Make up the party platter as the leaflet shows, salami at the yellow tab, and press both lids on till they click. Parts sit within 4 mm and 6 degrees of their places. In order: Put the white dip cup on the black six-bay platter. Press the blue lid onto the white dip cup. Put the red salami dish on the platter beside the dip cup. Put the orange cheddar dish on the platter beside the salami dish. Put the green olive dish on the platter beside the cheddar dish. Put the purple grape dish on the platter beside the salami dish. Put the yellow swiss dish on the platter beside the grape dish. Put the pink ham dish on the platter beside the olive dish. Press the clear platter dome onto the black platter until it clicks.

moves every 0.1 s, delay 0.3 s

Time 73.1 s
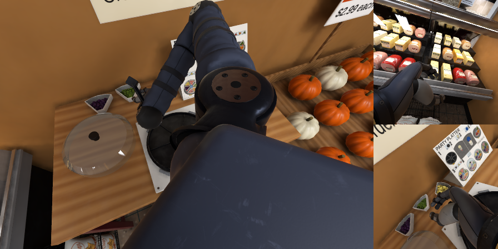C559 R453620354423547543558524578012t515533624i524560626m507560625r490540566l478539559e518558366 L365622188449564557574500567052t515487624i524420625m506420625r490460566l478461560e453589111 E432558

R473493490487507527500e492514497
R473492489485508529500e491514497
R473491489482510531500e490515496
R473491489480511532500e491518495
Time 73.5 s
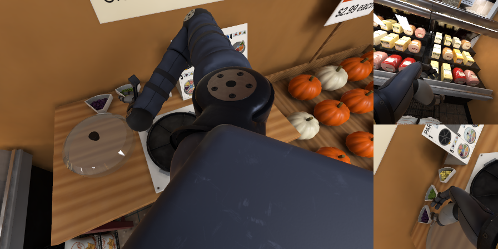C559 R441616350414521546549557566012t515533624i524560626m507560625r490540566l478539559e513563365 L365622188449564557574500567052t515487624i524420625m506420625r490460566l478461560e453589111 E432558

R474492489478511533500e492519494
R475493489476512533500e492520493
R476493490474514533500e493521493
R478494491472515534500e494523491
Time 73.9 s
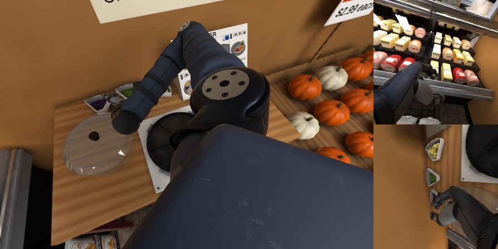C559 R429611346419495558521591537012t515533624i524560626m507560625r490540566l478539559e509570363 L365622188449564557574500567052t515487624i524420625m506420625r490460566l478461560e453589111 E432558

R480496493470516534500e496523491
R481496495469517534500e498524490
R482498497468517533500e499525488
R484499499467518533500e501525488
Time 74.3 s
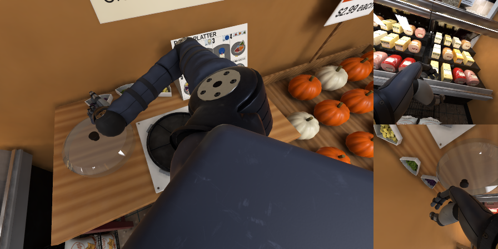C559 R420608343441487580474596496012t515533624i524560626m507560625r490540566l478539559e505580359 L365622188449564557574500567052t515487624i524420625m506420625r490460566l478461560e453589111 E432558

R486501502467520532500e503526487
R488502505467521531500e504525486
R490503508467521531500e507525485
R493505511468521530500e509525484
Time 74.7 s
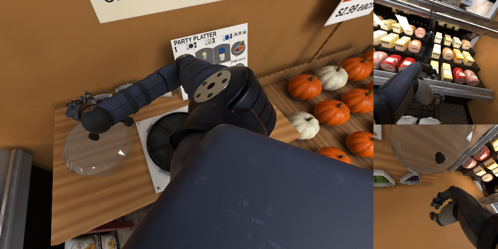C559 R413608343469509595426561471012t515533624i524560626m507560625r490540566l478539559e505592353 L365622188449564557574500567052t515487624i524420625m506420625r490460566l478461560e453589111 E432558

R495506514469522529500e510523484
R498507517470522528500e511522484
R500509520472522527500e512521484
R503510522474522525500e513519484
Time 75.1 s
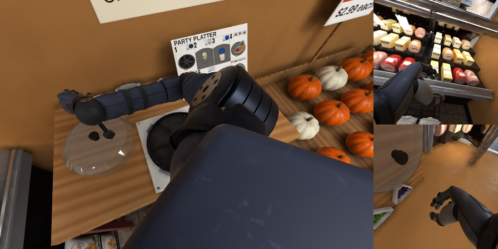C559 R411612348488546588402507483012t515533624i524560626m507560625r490540566l478539559e508603346 L365622188449564557574500567052t515487624i524420625m506420625r490460566l478461560e453589111 E432558

R506510524476522524500
R509511525478522523500
R511513525480521521500
R513513525482520519500
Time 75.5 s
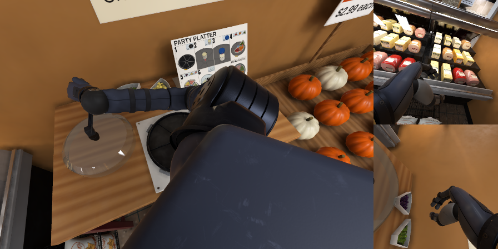C559 R412617357491574566408469522012t515533624i524560626m507560625r490540566l478539559e514611339 L365622188449564557574500567052t515487624i524420625m506420625r490460566l478461560e453589111 E432558

R515512524485519518500
R516511523487518516500e512510488
R516511521489516514500e511507491
R515510519490514512500e510506490
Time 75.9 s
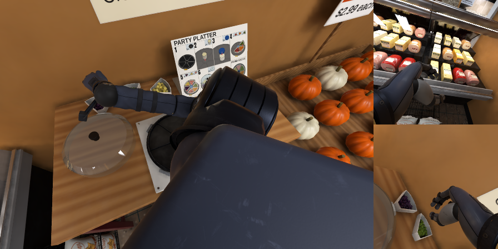C559 R417623367483587547433455559012t515533624i524560626m507560625r490540566l478539559e519617332 L365622188449564557574500567052t515487624i524420625m506420625r490460566l478461560e453589111 E432558

R514509516492512510500e508506490
R512508514494510509500e507505493
R510507511496508507500e506504494
R508504507497506504500e504502496
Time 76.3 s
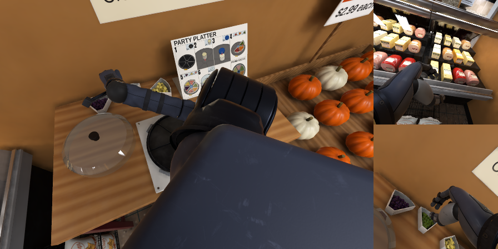C559 R424628375475589538457455578012t515533624i524560626m507560625r490540566l478539559e524620328 L365622188449564557574500567052t515487624i524420625m506420625r490460566l478461560e453589111 E432558

R505502504498504502500
hold
hold
hold
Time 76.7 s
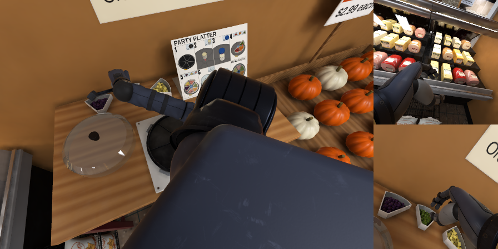C559 R427630379472589535468456584012t515533624i524560626m507560625r490540566l478539559e526621326 L365622188449564557574500567052t515487624i524420625m506420625r490460566l478461560e453589111 E432558

R499490505500499502500
R498478511499498503500
R497467520498497505500
R495462528498496508500
R494470534497495509500
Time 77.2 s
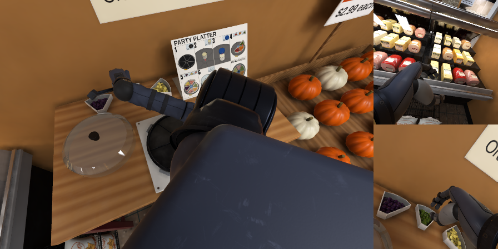C559 R427627380470589535468456584012t515533624i524560626m507560625r490540566l478539559e525620328 L365622188449564557574500567052t515487624i524420625m506420625r490460566l478461560e453589111 E432558

R494486536496495509500
R494509537497495510500e506491510
R494533537497495510500
R495560535496495510500
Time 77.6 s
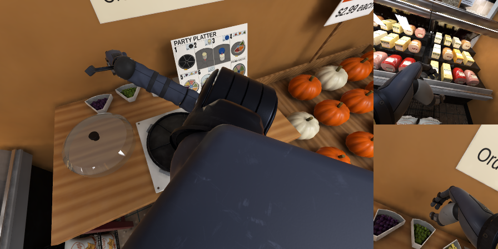C559 R424614393458586529468456584012t515533624i524560626m507560625r490540566l478539559e524614336 L365622188449564557574500567052t515487624i524420625m506420625r490460566l478461560e453589111 E432558

R495578531496496509500
R497571521498497506500
R499549512499498504500
R500526505
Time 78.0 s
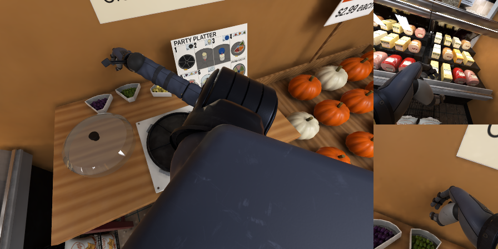C559 R421632408444580520468456584012t515533624i524560626m507560625r490540566l478539559e524614337 L365622188449564557574500567052t515487624i524420625m506420625r490460566l478461560e453589111 E432558

Rm499504501
Rm499505501
hold
R499506503m499506502
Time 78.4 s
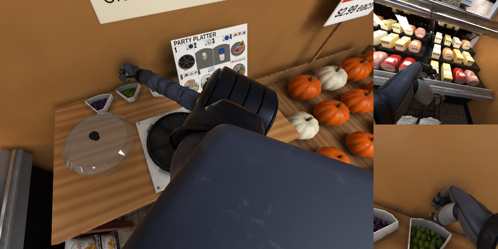C558 R420648414439577519468455583010t515533624i524560626m507557624r490540566l478539559e520615337 L365622189449564557574500567052t515487624i524420625m506420625r490460566l478461560e453589112 E432558

R499510505m499507502
R499515506497500498500m499507502
R499523508496500498500m499507502
R499528509m499508502
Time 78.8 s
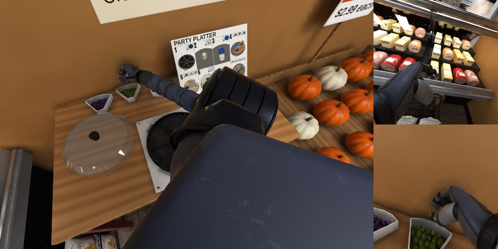C559 R420648414439577520468454583011t515533624i524560626m506558625r490540566l478539559e520615336 L365622189449564557574500567052t515487624i524420625m506420625r490460566l478461560e453589112 E432558

R498528509m499509502
R497524508m499510502
R496520508495499498500m499511502
R496517509m499512502
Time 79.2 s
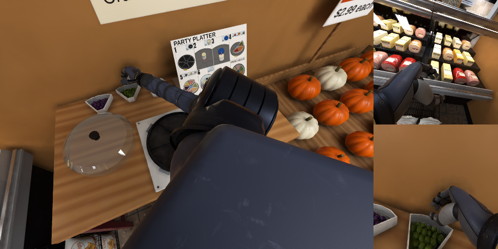C558 R420655415439577520469454583010t515533624i524560626m506557625r490540566l478539559e516616336 L364622189449564558574500567052t515487624i524420625m506420625r490460566l478461560e452589113 E432558

R495515509m499513502
R495515509m498514502
R494514509
R494515509493498498500m498516503
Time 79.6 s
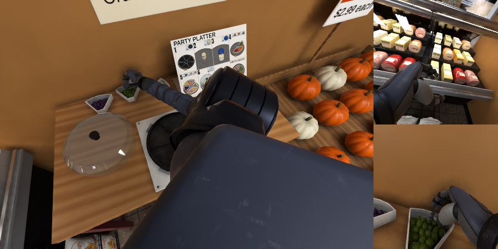C558 R421659416440577522470453583010t515533624i524560626m507557624r490540566l478539559e514617335 L364622189449563558574500567052t515487624i524420625m506420625r490460566l478461560e452589114 E432558

R494514507490498497500m497516503
R495513505486498496500m497517503
R496514503481498494500m497516503
R497514500477497492500m497516503
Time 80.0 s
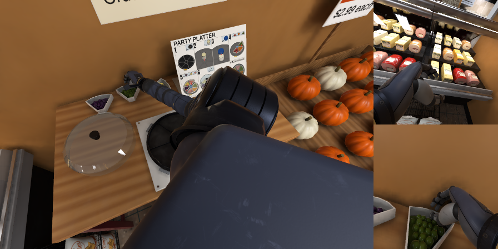C558 R421660417440577522470453583010t515534624i524560626m507557624r490540566l478539559e514617336 L364623189449563558574499567052t515487624i524420625m506420625r490460566l478461560e452590114 E432558

R499513498476497491500t500497501
R501515497478497489500
R503517495478497489500
R503517494478497490500m498507501e493477520
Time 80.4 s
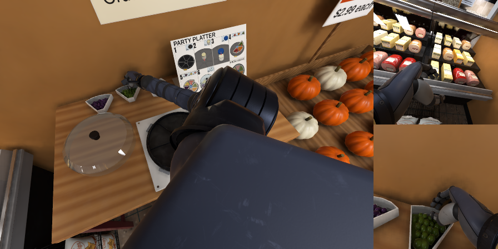C558 R421660413443582506469472591013t515534624i524560626m506563626r490540566l478539559e518609344 L364622189449563558574500567052t515487624i524420625m506420625r490460566l478461560e452589114 E432558

R503515493481497491500m498504500
R504516492486498492500t499504500i499494500m500501499
R503517491490498494500t500505500m502496498
R503517491t500505500i498492499m502496498
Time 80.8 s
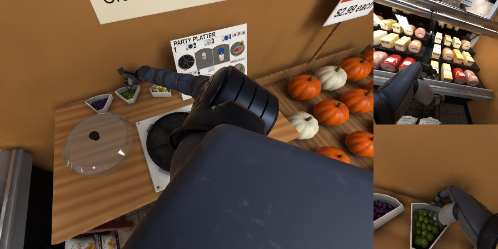C558 R422660409451586484466498594018t516533625i525562626m505570627r490540566l478539559e517600351 L364622189449564558574500567052t515487624i524420625m506420625r490460566l478461560e452589113 E432558

R503518491t500505500i498491499
Rt500504500i499493500
Rt497504500m500498499
Rt497505498i499496498m500495498
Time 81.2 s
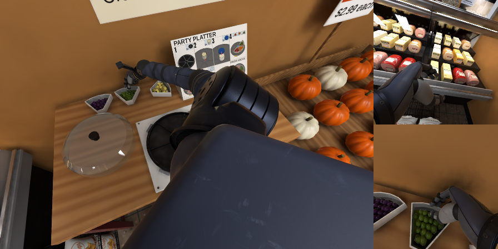C559 R423661407455586476465508593009t518538624i524555625m506570626r490540566l478539559e518599351 L365622189449564557574500567052t515487624i524420625m506420625r490460566l478461560e453589112 E432558

Rt499518492i497490495m500488496r500500498l501501498
Rt501530484i495485492m499481493r500500497
R500511496t502533481i495484492m499479492r500500498
R500507495t500522488i496489494m499483494
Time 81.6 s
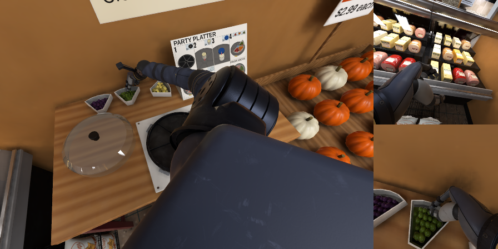C559 R424662406455586475465509593006t518541625i524551626m506572626r490540566l478539559e517599351 L365622189449564557574500567052t515487624i524420625m506420625r490460566l478461560e453589112 E432558

R500501496t500499499i498500498m500493499r500500501l500499501
R501497496t501484504i500510501m501498502r500500502l500500502
R502497496t501483504i500510501m501498502r500500502l500500502
R502499495i501510502l500500501
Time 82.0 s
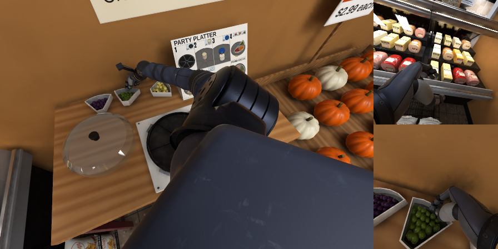C559 R424662405456586474465510593000t514551620i524550624m506562623r490540564l479540557e518599350 L365622188449564557574500567052t515487624i524420625m506420625r490460566l478461560e453589111 E432558

R502500494t500491502i501509502m500495499
R502501494t500497501i500508502m500494499
R502501495i500508502m500492498
Rt500501500i500508502
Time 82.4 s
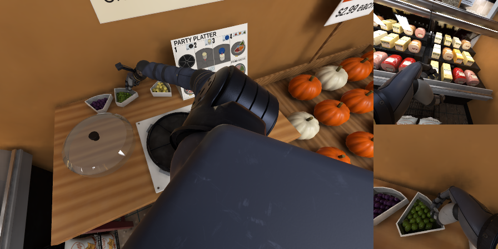C559 R424661404457586474465510593011t515534624i523556624m507565627r490540566l479539559e520599350 L365622188449564557574500567052t515487624i524420625m506420625r490460566l478461560e453589111 E432558

Rt500501500m500490497
Ri501508502
Rm500490496
hold
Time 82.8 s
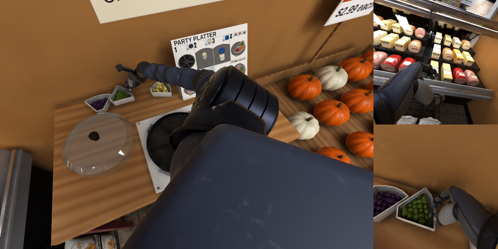C559 R425661402457586474465510593014t515533624i523559625m506564627r490540566l478539559e522599350 L365622188449564557574500567052t515487624i524420625m506420625r490460566l478461560e453589111 E432558

Rm500490496
Ri500508502m500491496
hold
hold
